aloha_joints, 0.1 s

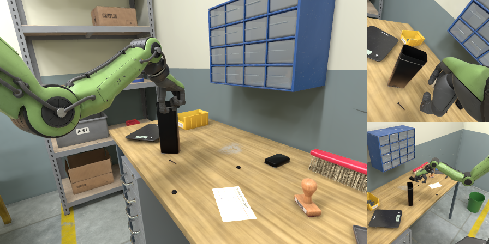R joints 31 0 85 -79 0, 642 -158 183, 0 0 -100, 100 -1 0, 11, tips 17 29 107, 18 65 108, 6 43 74, -10 40 66. Torso joints 773. Camera 105 -591 352, 78 56 -28, 57 -82 -7
[0.540, 0.005, 1.484, -1.380, 0.007, 0.11, 0.017, 0.029, 0.107, 0.018, 0.065, 0.108, 0.006, 0.043, 0.074, -0.010, 0.040, 0.066, 0.773]

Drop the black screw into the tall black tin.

[0.544, 0.006, 1.492, -1.390, 0.007, 0.11, 0.017, 0.028, 0.107, 0.018, 0.065, 0.108, 0.006, 0.043, 0.074, -0.010, 0.040, 0.066, 0.749]
